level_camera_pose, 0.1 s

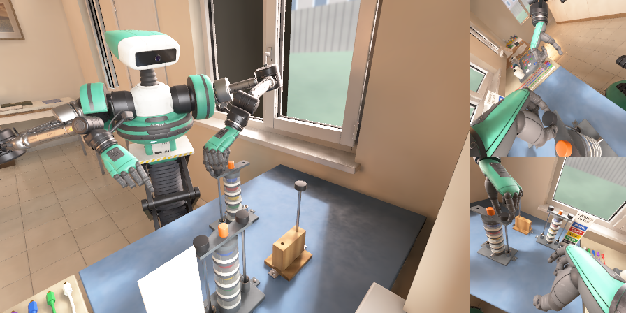R -288 349 616, 25 94 22, 68 -1 -74, 49, tips 15 3 124, 15 90 125, 6 44 75, -10 40 66, -22 39 59. L -68 336 662, 0 100 0, 82 0 57, 14, tips 16 -27 124, 15 -68 125, 7 -45 63, -10 -41 57, -22 -41 51. Base. Camera 583, -2 41 91, 100 5 0
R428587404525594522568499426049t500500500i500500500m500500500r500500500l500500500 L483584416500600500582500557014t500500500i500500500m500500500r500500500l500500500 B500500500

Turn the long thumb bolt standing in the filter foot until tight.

Rr500500499 L483583415499600500586500550000t500501500i499500500m500501501r500501501l501501500
